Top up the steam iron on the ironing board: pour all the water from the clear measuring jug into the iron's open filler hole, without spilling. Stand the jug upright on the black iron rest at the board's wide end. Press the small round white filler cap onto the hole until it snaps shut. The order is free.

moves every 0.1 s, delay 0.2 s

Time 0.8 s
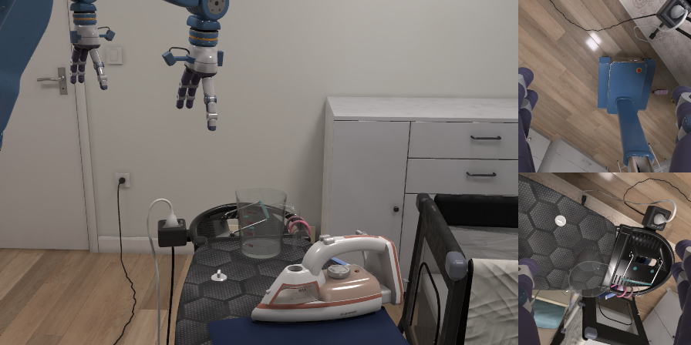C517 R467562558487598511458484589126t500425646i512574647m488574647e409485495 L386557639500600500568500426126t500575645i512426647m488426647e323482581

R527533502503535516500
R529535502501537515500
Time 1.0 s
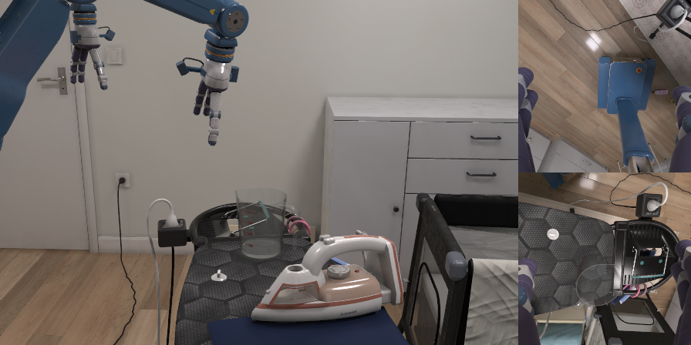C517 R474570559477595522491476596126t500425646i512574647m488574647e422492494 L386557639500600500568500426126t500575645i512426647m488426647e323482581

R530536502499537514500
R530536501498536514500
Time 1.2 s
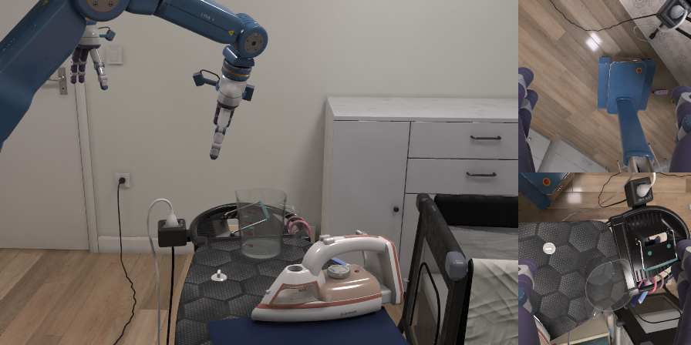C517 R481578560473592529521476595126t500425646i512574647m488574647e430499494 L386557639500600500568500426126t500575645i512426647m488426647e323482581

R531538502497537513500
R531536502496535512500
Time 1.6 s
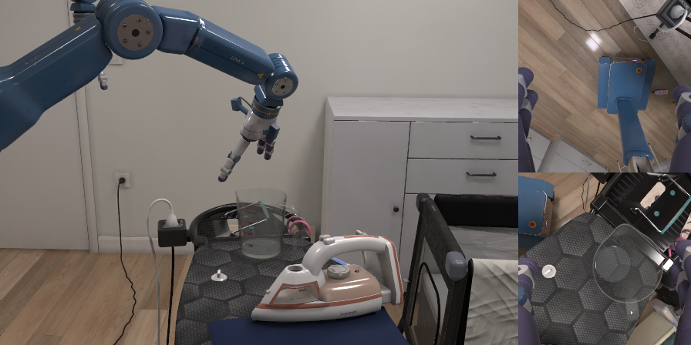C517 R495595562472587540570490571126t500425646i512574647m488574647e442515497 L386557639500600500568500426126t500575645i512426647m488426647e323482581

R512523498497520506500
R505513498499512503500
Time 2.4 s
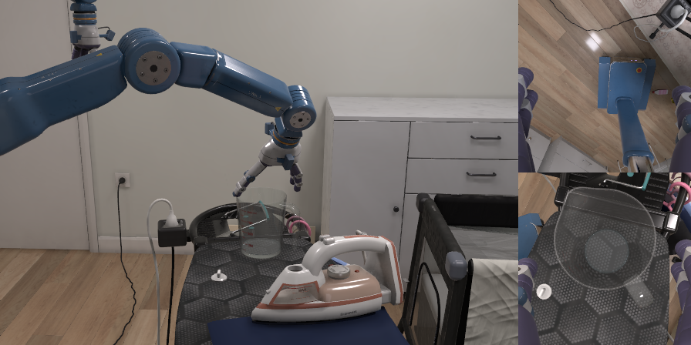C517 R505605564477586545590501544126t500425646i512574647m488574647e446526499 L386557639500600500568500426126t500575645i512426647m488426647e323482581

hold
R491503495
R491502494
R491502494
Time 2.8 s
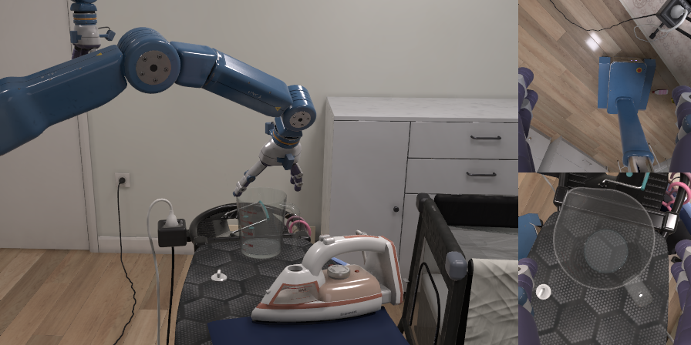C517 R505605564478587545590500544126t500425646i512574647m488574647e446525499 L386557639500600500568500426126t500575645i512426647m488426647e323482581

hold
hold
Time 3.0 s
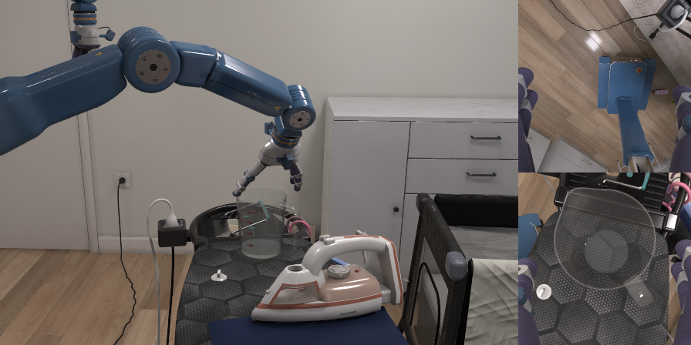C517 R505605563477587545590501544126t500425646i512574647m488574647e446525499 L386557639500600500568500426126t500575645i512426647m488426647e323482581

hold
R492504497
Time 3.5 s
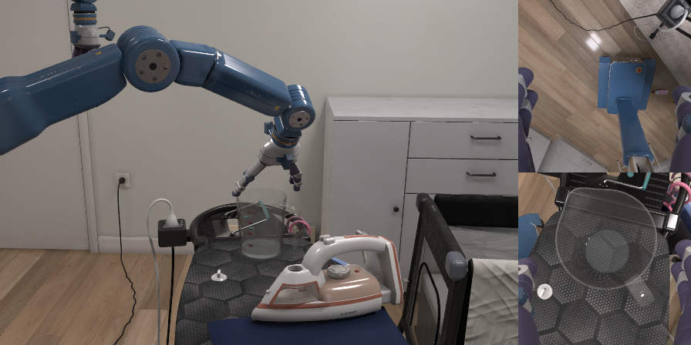C517 R504605563477587545590501544126t500425646i512574647m488574647e446525499 L386557639500600500568500426126t500575645i512426647m488426647e323482581

R487522506t500505502i500496501m500496501
R487522505t500501500i500501500m500501500
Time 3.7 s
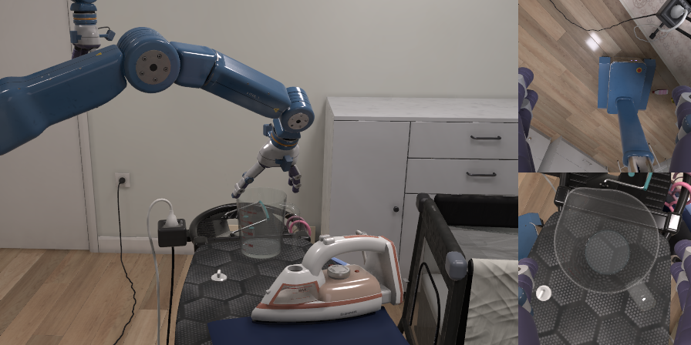C517 R503608565477587544589501545126t500426646i512573647m488573647e446528502 L386557639500600500568500426126t500575645i512426647m488426647e323482581

R486519503t500505501i500497501m500497501
R486516500t500508502i500494502m500494502
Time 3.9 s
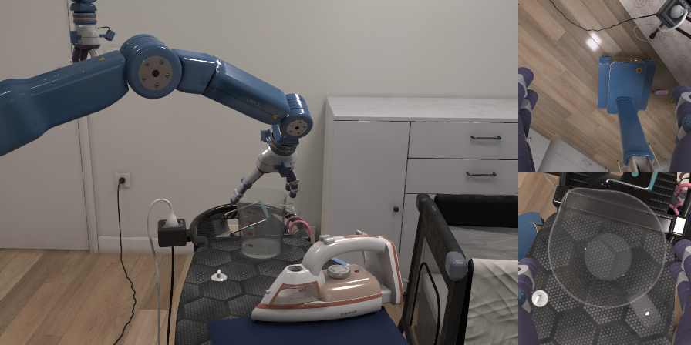C517 R502612568476587544589501546126t500428646i512571647m488571647e446530504 L386557639500600500568500426126t500575645i512426647m488426647e323482581

R488511498t500510503i500491503m500491503
R490507496t500496499i500502499m500502499
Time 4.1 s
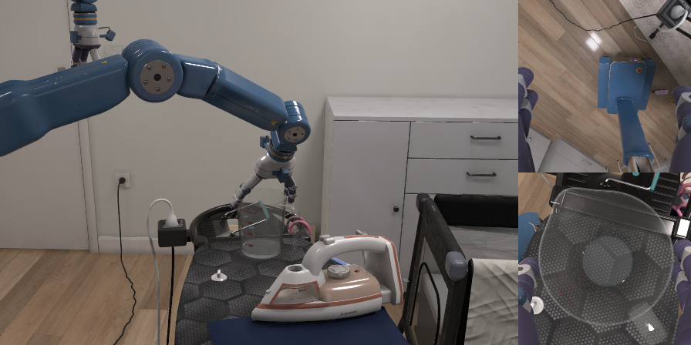C517 R502615569476587544589501546126t500429646i512572647m488572647e446531505 L386557639500600500568500426126t500575645i512426647m488426647e323482581

Rt500493497i500504498
Rt500492497i500504498m500506497
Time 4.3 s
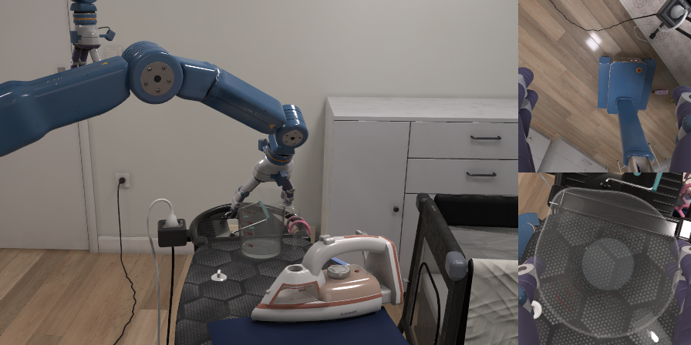C517 R501616570476587544589501546117t500433648i512568648m488567649e446532505 L386557639500600500568500426126t500575645i512426647m488426647e323482581

Rt500502499m500498499
Rt500513500i500501500m500489500
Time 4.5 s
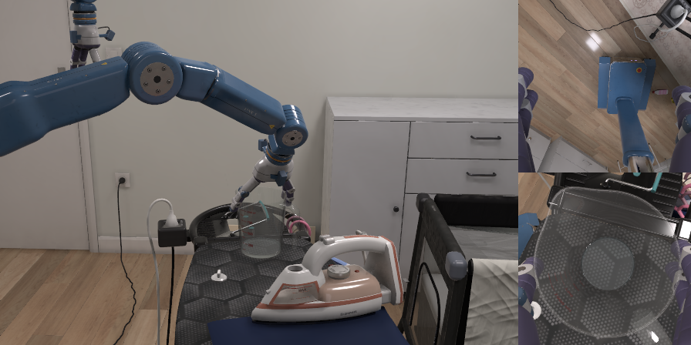C517 R501617570476587544589501546124t500429647i512571647m488570648e446532505 L386557639500600500568500426126t500575645i512426647m488426647e323482581

Rt500514500m500488500
Rt500509501i500495501m500498500
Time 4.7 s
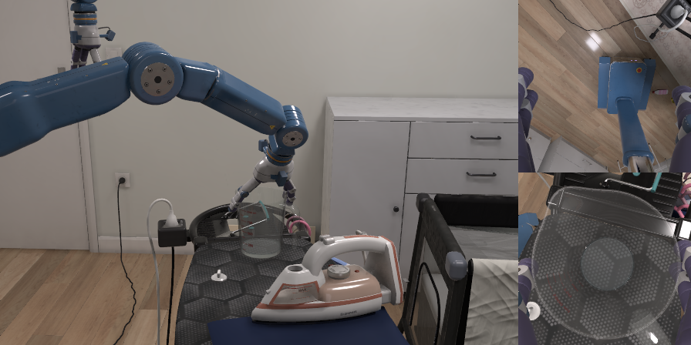C517 R501617570476587544589501546125t500429645i512572646m488569647e446532505 L386557639500600500568500426126t500575645i512426647m488426647e323482581

R489505494t500510504i500486504m500491503
Rt500521504i500477504m500480504
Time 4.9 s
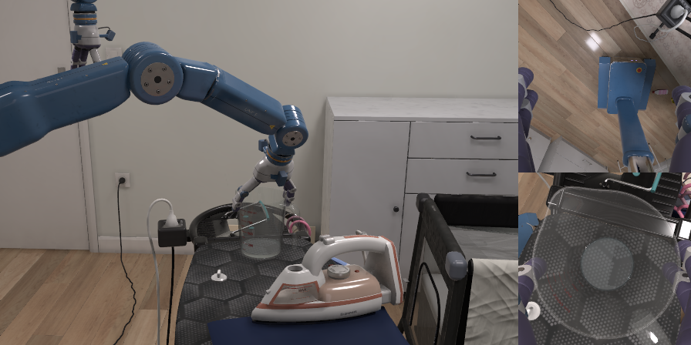C517 R501617570477587544589501546115t500437645i512573646m488564646e446532505 L386557639500600500568500426126t500575645i512426647m488426647e323482581

Rt500526503i500477504m500475504
Rt500527501i500478503m500474502
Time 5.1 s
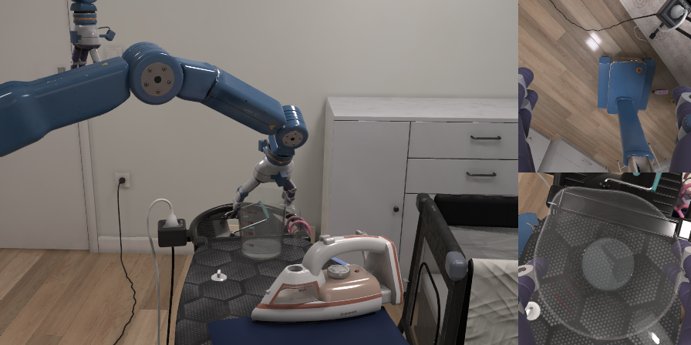C517 R501617570477587544589501546112t500437647i512568648m488565647e446532505 L386557639500600500568500426126t500575645i512426647m488426647e323482581

Rt500528501
Rm500475502
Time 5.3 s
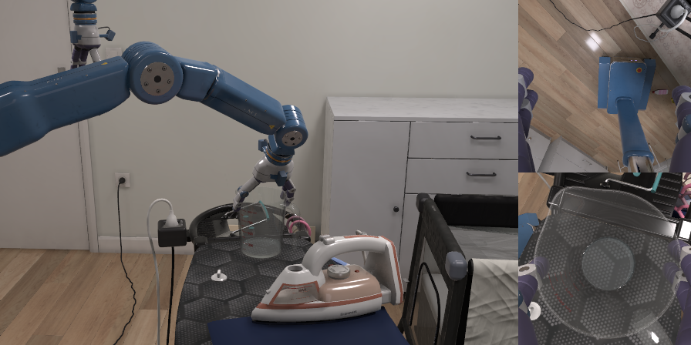C517 R501617570476587544589501546110t500438647i512566648m488564647e446532505 L386557639500600500568500426126t500575645i512426647m488426647e323482581

hold
hold
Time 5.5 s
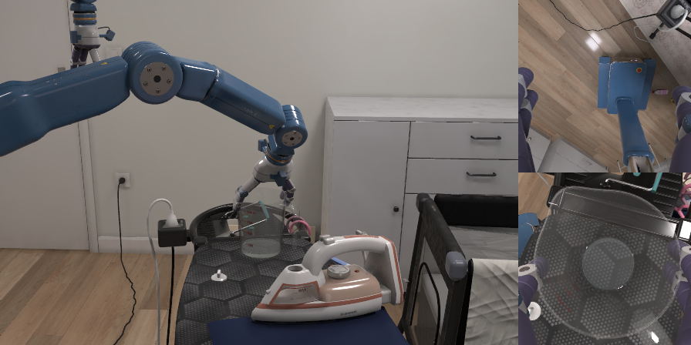C517 R501617570477587544589501546110t500438647i512566647m488564647e446532505 L386557639500600500568500426126t500575645i512426647m488426647e323482581

hold
hold
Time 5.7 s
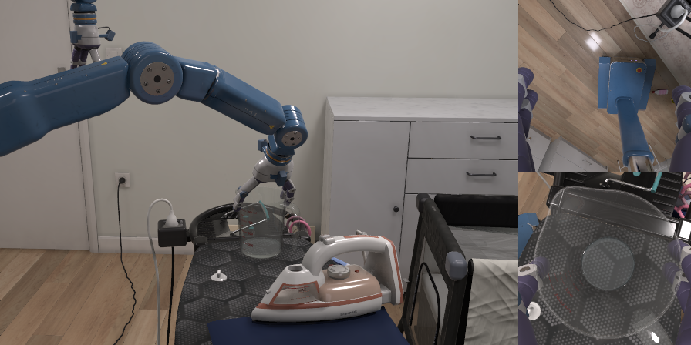C517 R501617570477587544589501546110t500438647i512566647m488564647e446532505 L386557639500600500568500426126t500575645i512426647m488426647e323482581

R490504494
R490502494
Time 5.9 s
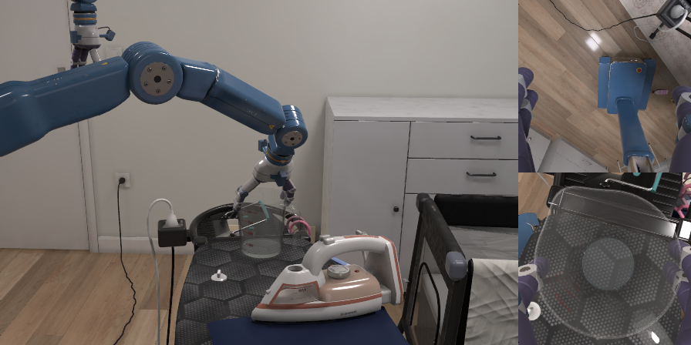C517 R501617570477587544589501546110t500439647i512566647m488564647e446532505 L386557639500600500568500426126t500575645i512426647m488426647e323482581

R490499493
R491494492499501501500
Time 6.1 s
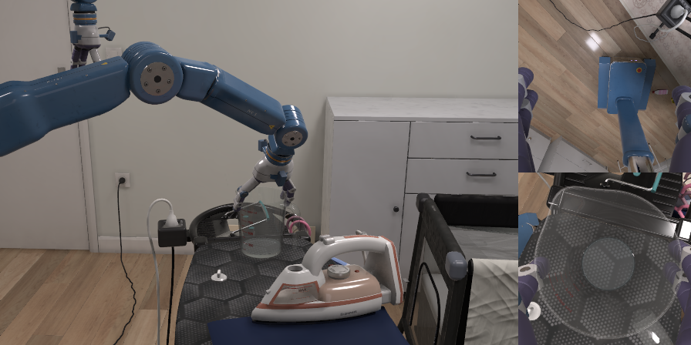C517 R501617570476587544589501546110t500439647i512567647m488564647e446532505 L386557639500600500568500426126t500575645i512426647m488426647e323482581

R492488491
R495481487498503500500
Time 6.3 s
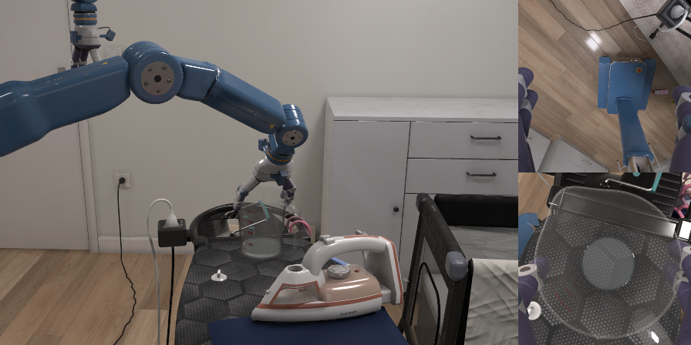C517 R501616570476587544589501546110t500439647i512567647m488564647e446530505 L387557639500600500568500426126t500575645i512426647m488426647e323482581

R498476482497505499500
R502471476497507497500
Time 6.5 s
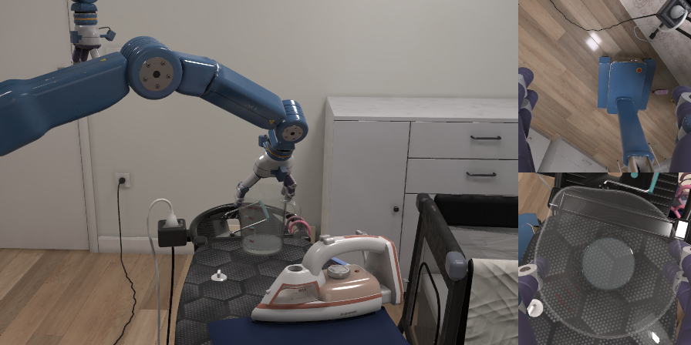C517 R502612569478587544589500545110t500439647i512567647m488564647e445527503 L386557639500600500568500426126t500575645i512426647m488426647e323482581

R504469469496509496500
R505468462495511496500t500526501m500473503
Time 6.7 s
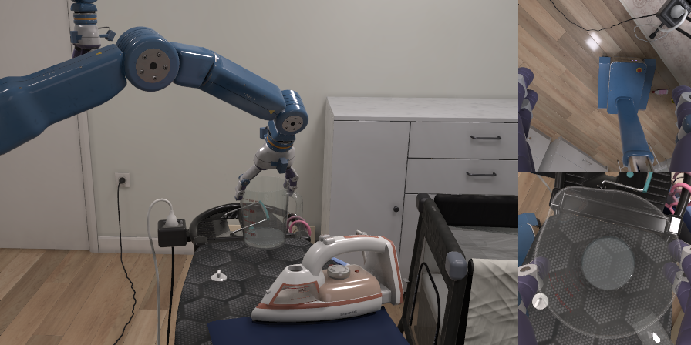C517 R503608567480588543591500542110t500439647i512567647m488564647e445524501 L386557639500600500568500426126t500575645i512426647m488426647e323482581

R507466458494513496500
R507465455493515495500
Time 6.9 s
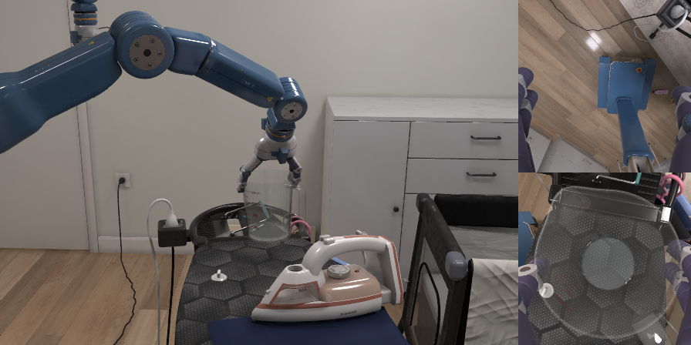C517 R505600559487590542594497535110t500439647i512567647m488564647e442514492 L386557639500600500568500426126t500575645i512426647m488426647e324482581

R506467453492516494500
R504468451490517494500
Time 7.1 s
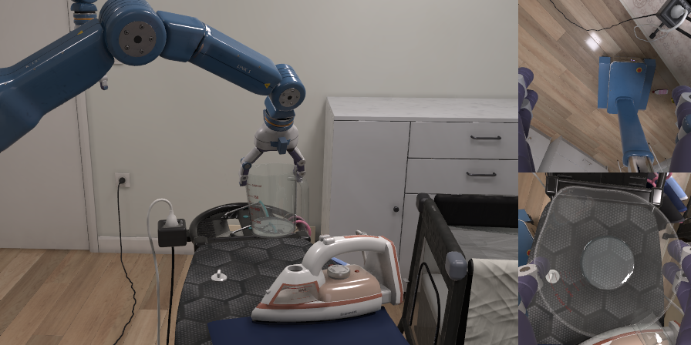C517 R506595553492591540596496528110t500438646i512566647m488564647e441511488 L386557639500600500568500426126t500575645i512426647m488426647e324482581

R501472449489517494500
R499478448488518495500
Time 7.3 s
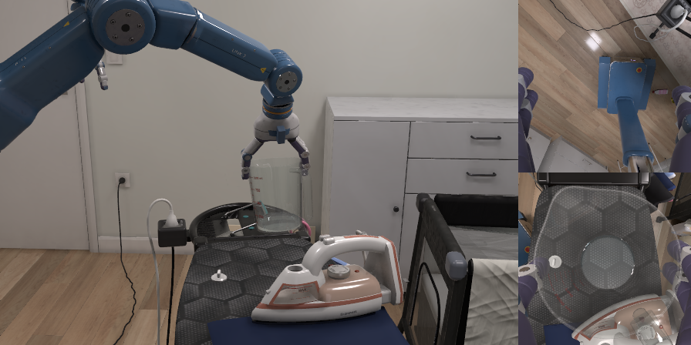C517 R509586541502594535599492514110t500438646i512566647m488564647e437503475 L386557639500600500568500426126t500575645i512426647m488426647e324482581

R498483447487519495500
R498491447486519496500
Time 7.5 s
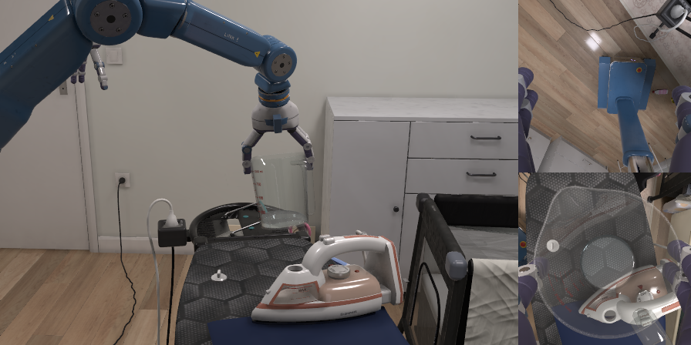C517 R509581531510596527599489503110t500438646i512566647m488564647e434500467 L386557639500600500568500426126t500575645i512426647m488426647e324482581

R499499448486518496500
R500506450486517497500
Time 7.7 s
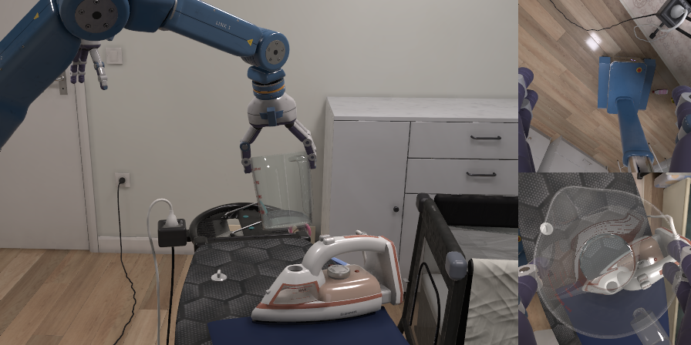C517 R509579523515597519599486493110t500438646i512566647m488564647e432500463 L386557639500600500568500426126t500575645i512426647m488426647e324482581

R500510455487515497500
R500512463489513498500
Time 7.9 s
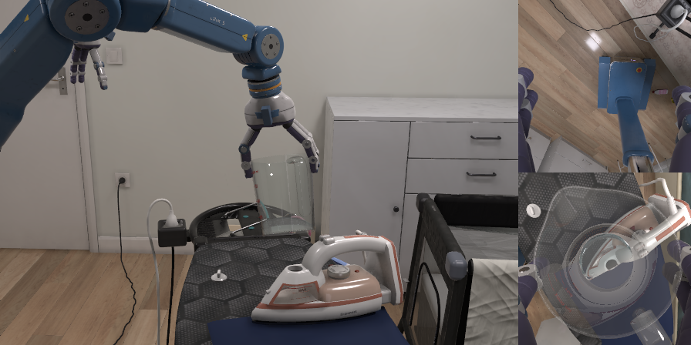C517 R510579513520598508597482482110t500438646i512566647m488564647e431500457 L386557639500600500568500426126t500575645i512426647m488426647e324482581

R499512470491510499500
R498509478493507500500
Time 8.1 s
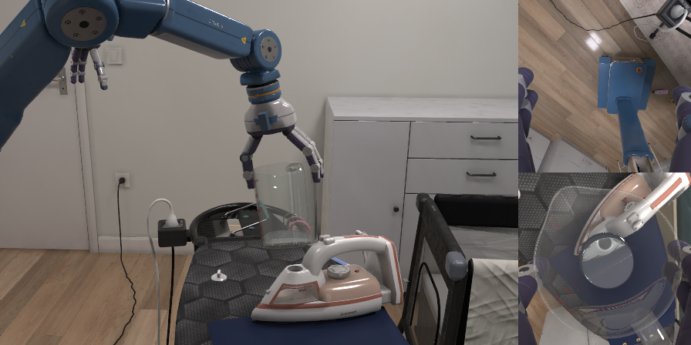C517 R511582502523597495593476471110t500438646i512566647m488564647e432503452 L386557639500600500568500426126t500575645i512426647m488426647e324482581

R497506484495505500500
R497502489
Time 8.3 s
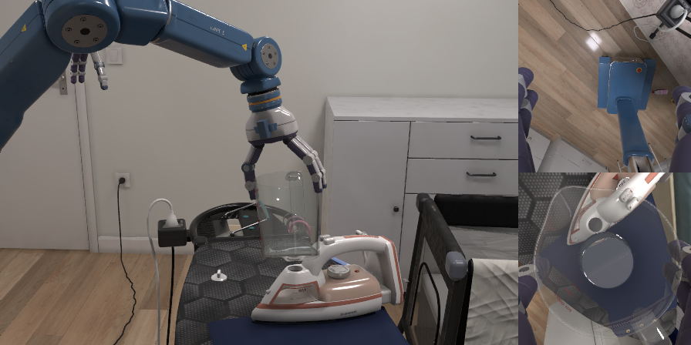C517 R511584498523597490591475468110t500438646i512566647m488564647e433504452 L386557639500600500568500426126t500575645i512426647m488426647e323482581

hold
hold
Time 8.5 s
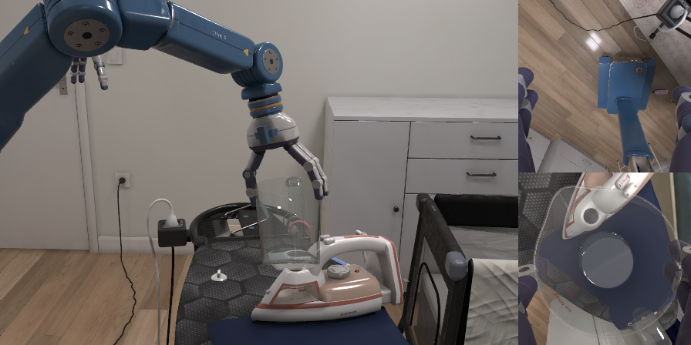C517 R512586495523596486590473465110t500438646i512566647m488564647e433505451 L386557639500600500568500426126t500575645i512426647m488426647e323482581

R496498495
hold
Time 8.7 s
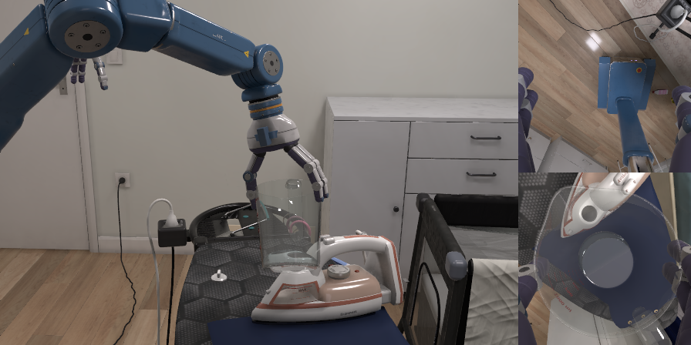C517 R512586495523596485590473465110t500438646i512566647m488564647e433505451 L386557639500600500568500426126t500575645i512426647m488426647e323482581

hold
R497498495499501500500
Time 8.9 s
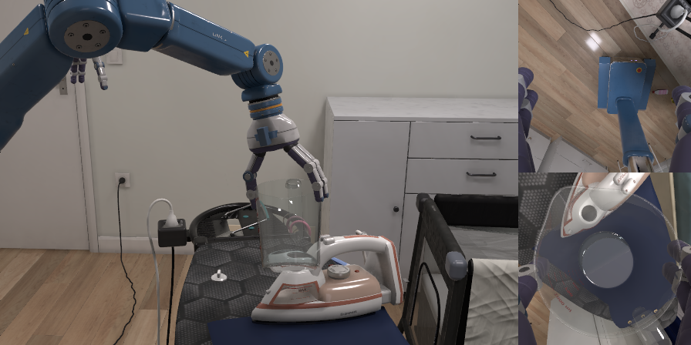C517 R512586495523596485590473465110t500438646i512566647m488564647e433505451 L386557639500600500568500426126t500575645i512426647m488426647e323482581

R497499494
R496501493499501500500
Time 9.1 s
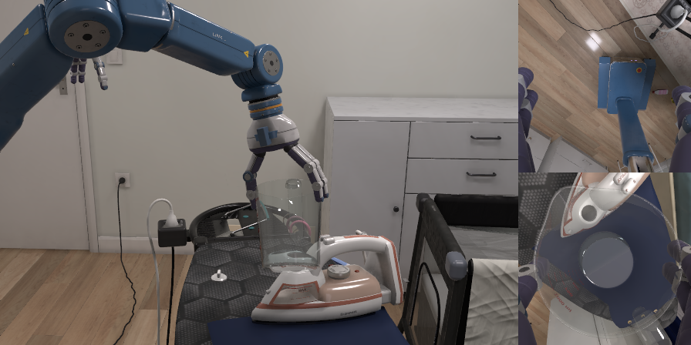C517 R512586495523596485590473465110t500438646i512566647m488564647e433505451 L386557639500600500568500426126t500575645i512426647m488426647e323482581

R496502491499502500500
R496505487497503500500
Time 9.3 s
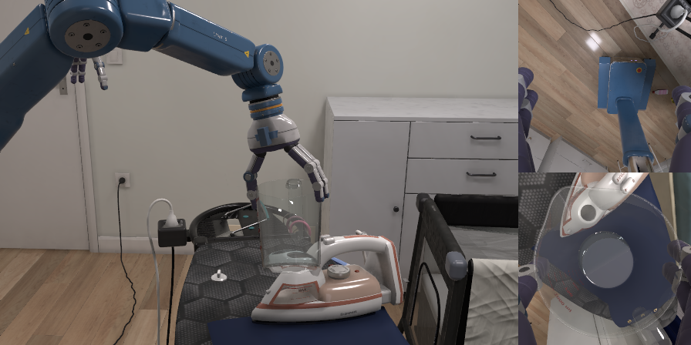C517 R512587494523596485590473465110t500438646i512566647m488564647e434505451 L386557639500600500568500426126t500575645i512426647m488426647e323482581

R497510483496504500500
R497514478495506500500
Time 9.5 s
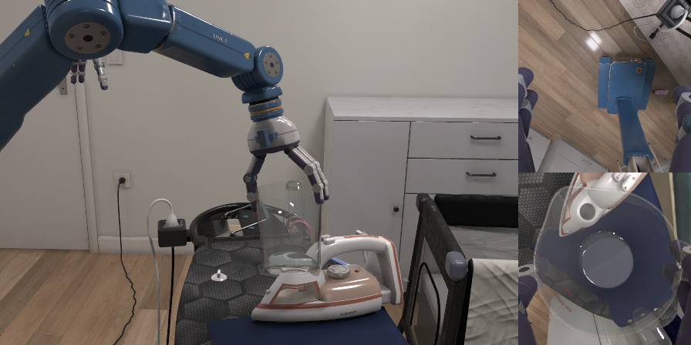C517 R512588493523596484589472464110t500438646i512566647m488564647e434506451 L386557639500600500568500426126t500575645i512426647m488426647e323482581

R497516475494507500500
R497518475493507500500
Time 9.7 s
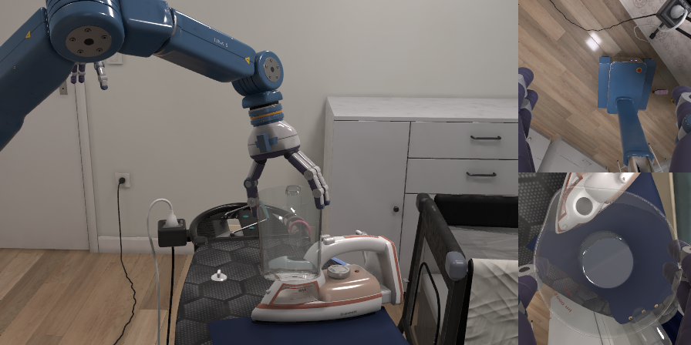C517 R512591490523595480588471462110t500438646i512566647m488564647e435508450 L386557639500600500568500426126t500575645i512426647m488426647e323482581

R497518475492507500500
R496516478492507501500
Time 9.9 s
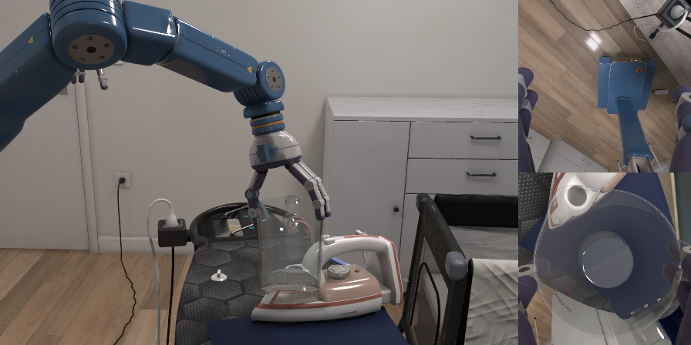C517 R512595485522594475586469459110t500438646i512566647m488564647e437511449 L386557639500600500568500426126t500575645i512426647m488426647e323482581

R496514483491506501500
R497510489491505501500
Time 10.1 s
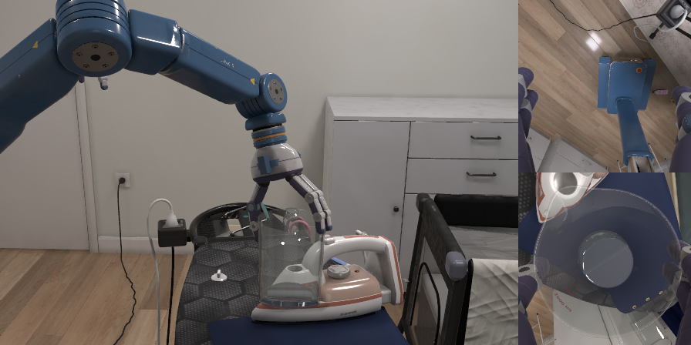C517 R513599481521593469584467456110t500438646i512566647m488564647e439513450 L386557639500600500568500426126t500575645i512426647m488426647e323482581

R497506494491503501500
R497503499491502501500
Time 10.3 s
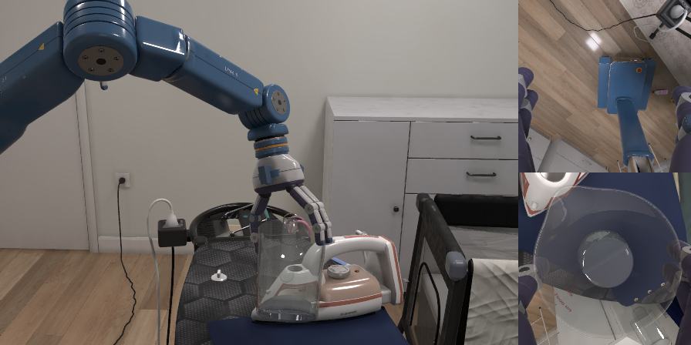C517 R513602479519591464582465455110t500438646i512566647m488564647e440513452 L386557639500600500568500426126t500575645i512426647m488426647e323482581

R498502502491501501500
R498501502491500501500
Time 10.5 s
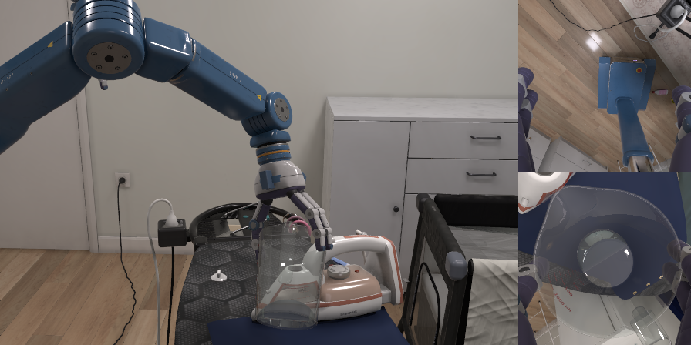C517 R513604478517589458582463455110t500438646i512566647m488564647e441513457 L386557639500600500568500426126t500575645i512426647m488426647e323482581

R498501502492500501500
R497500502494500501500
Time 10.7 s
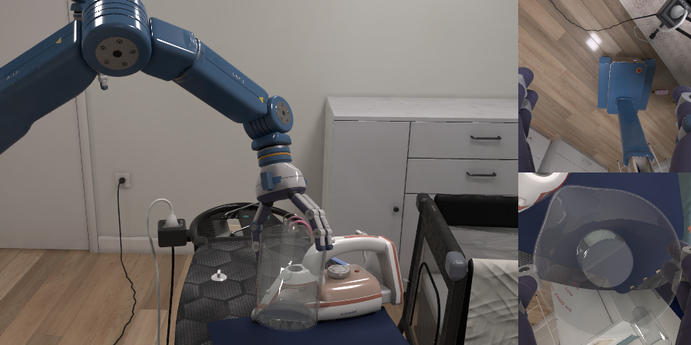C517 R513605480516585451582460458110t500438646i512566647m488564647e443512466 L386557639500600500568500426126t500575645i512426647m488426647e323482581

R497499500495500501500
R497499498
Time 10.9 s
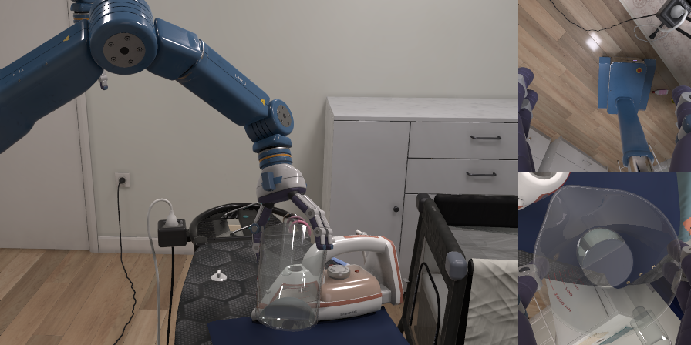C517 R513605481516583447582459460110t500438646i512566647m488564647e443513469 L386557639500600500568500426126t500575645i512426647m488426647e323482581

R497498497498501500500
hold
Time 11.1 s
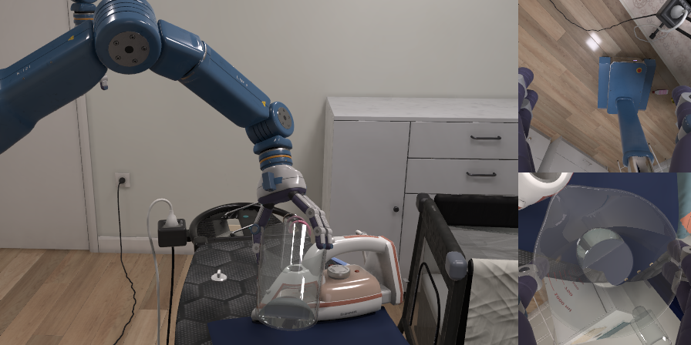C517 R513606482515581444582458462110t500438646i512566647m488564647e444513473 L386557639500600500568500426126t500575645i512426647m488426647e323482581

R497497496
hold
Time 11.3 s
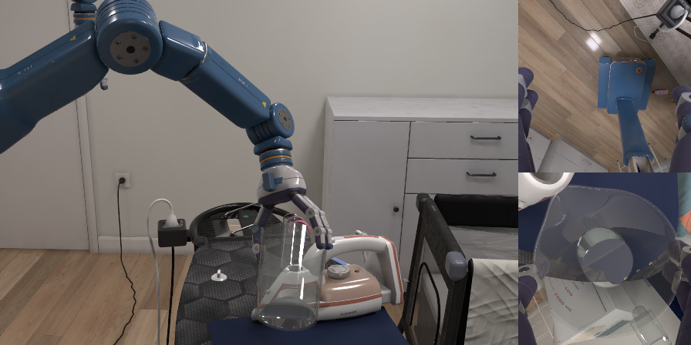C517 R513606482515581443582458462110t500438646i512566647m488564647e444513474 L386557639500600500568500426126t500575645i512426647m488426647e323482581

hold
hold
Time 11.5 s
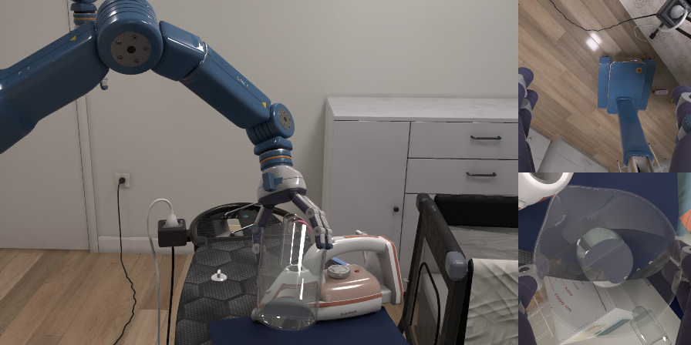C517 R513606482515581443582458462110t500438646i512566647m488564647e444513474 L386557639500600500568500426126t500575645i512426647m488426647e323482581

hold
hold
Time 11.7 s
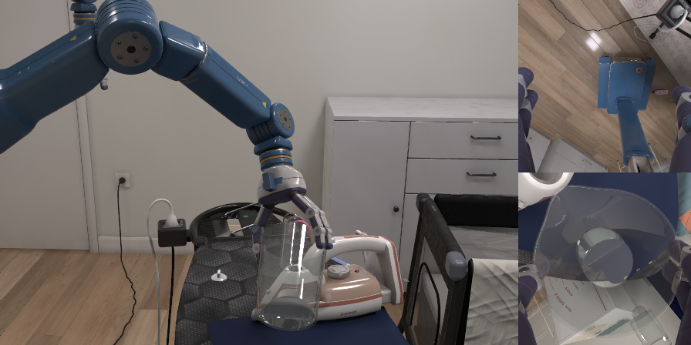C517 R513606482515581443582458462110t500438646i512566647m488564647e444513474 L386557639500600500568500426126t500575645i512426647m488426647e323482581

hold
hold
